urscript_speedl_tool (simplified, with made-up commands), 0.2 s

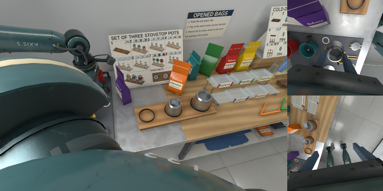R 355 161 199, 0 100 0, 71 0 -71, 110. L -196 376 373, 1 100 1, 8 1 -100, 46. Base. Head 45 47. Camera 537, 0 73 68, 100 0 0

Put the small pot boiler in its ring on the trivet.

right: speedl(in_tool([0.000, 0.000, 0.000, 0.00, 0.00, 0.00]), a=5)
right: rq_move(0)
left: speedl(in_tool([0.237, 0.033, -0.036, -0.01, 0.02, 0.00]), a=5)
left: rq_move(171)
set_base([0.000, 0.000, 0.00])
set_head([0.00, 0.00])
